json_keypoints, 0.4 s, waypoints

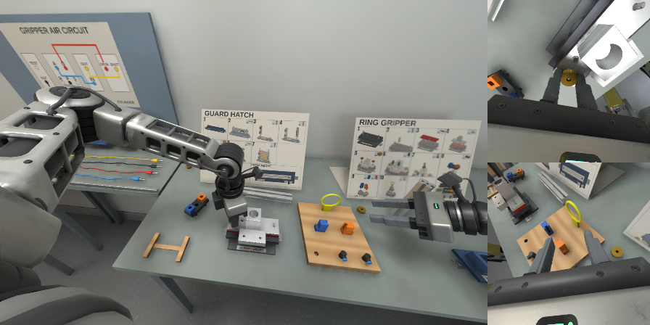R 504 -196 124, 20 81 -55, 97 -24 0, 50. L 361 168 79, 0 0 -100, -72 -69 0, 25. Base. Head 22 38. Camera 120 33 494, 73 30 -61, 38 -92 0
{"right": {"points": [479.4, -293.4, 189.5, 469.7, -187.4, 124.0, 537.6, -204.3, 124.0]}, "left": {"points": [360.6, 167.7, 198.8, 344.3, 152.2, 78.8, 376.7, 183.3, 78.8]}, "base": [0.0, 0.0, 0.000], "head": [0.392, 0.659]}

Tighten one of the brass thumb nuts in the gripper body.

{"right": {"points": [479.5, -293.4, 189.1, 469.8, -187.3, 123.7, 537.7, -204.2, 123.6]}, "left": {"points": [360.6, 167.5, 198.7, 350.7, 169.2, 78.7, 370.5, 166.2, 78.7]}, "base": [-0.2, 0.0, 0.000]}
